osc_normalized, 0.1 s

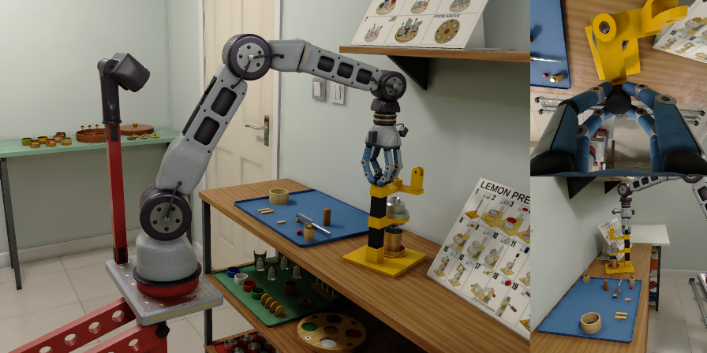R 854 -170 1078, 0 -1 -100, 12 -99 1, 11, tips 19 -15 147, 18 12 146, -18 14 146, -18 -11 146. Base. Camera -102 -1180 1449, 49 83 -26, 86 -50 1

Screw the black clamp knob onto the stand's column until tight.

[0.005, 0.004, 0.001, 0.001, 0.001, -0.026, 1.00, 0.000, 0.000, 0.000, 0.000, 0.011, 0.002, 0.000, 0.009, 0.001, 0.000, -0.006, -0.004, 0.000, 0.000, 0.000]
